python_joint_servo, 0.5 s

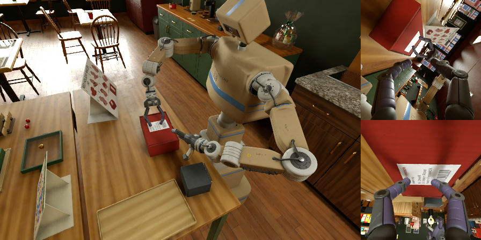R joints 93 13 -105 73 -49 19 -26, 465 -23 103, 1 50 -86, -100 -3 -2, 43, tips 0 -30 147, 0 30 147. L joints 40 71 -57 119 -20 15 -86, 396 174 186, 37 -87 -33, 62 -4 79, 39, tips 0 29 146, 0 -27 147. Torso joints 500. Base. Camera 589 769 825, -25 -71 -66, -95 31 2
right.servo_j([1.616, 0.230, -1.827, 1.278, -0.851, 0.325, -0.445])
right.gripper.move(0.043)
right.move_thumb(0.000, -0.030, 0.147)
right.move_index(0.000, 0.030, 0.147)
left.servo_j([0.698, 1.236, -1.002, 2.076, -0.351, 0.258, -1.497])
left.gripper.move(0.039)
left.move_thumb(0.000, 0.029, 0.146)
left.move_index(0.000, -0.027, 0.147)
torso.move(0.500)
base.move(0.000, 0.000, 0.000)

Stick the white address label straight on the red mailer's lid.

right.servo_j([1.583, 0.212, -1.840, 1.243, -0.829, 0.315, -0.463])
right.gripper.move(0.042)
right.move_thumb(0.000, -0.029, 0.146)
right.move_index(0.000, 0.029, 0.146)
left.servo_j([0.700, 1.231, -1.002, 2.069, -0.355, 0.260, -1.497])
left.gripper.move(0.040)
left.move_thumb(0.000, 0.028, 0.146)
left.move_index(0.000, -0.027, 0.146)
